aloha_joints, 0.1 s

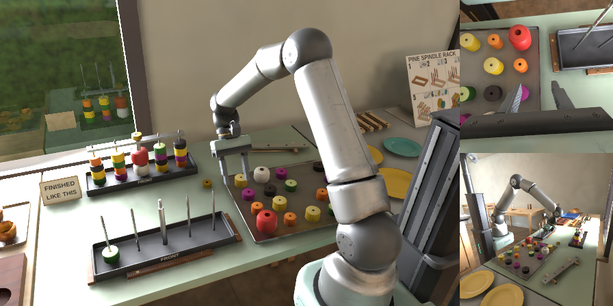R joints 88 37 11 97 0 76 12, 133 -426 91, 1 50 -86, 100 0 1, 53. Torso joints 469. Base. Camera 467 358 718, -31 -79 -53, -93 36 1
[1.541, 0.646, 0.192, 1.685, -0.004, 1.335, 0.216, 0.48, 0.469, 0.000, 0.000, 0.000]

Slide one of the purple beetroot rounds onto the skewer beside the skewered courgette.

[1.587, 0.659, 0.168, 1.683, -0.029, 1.329, 0.159, 0.48, 0.470, 0.000, 0.000, 0.000]
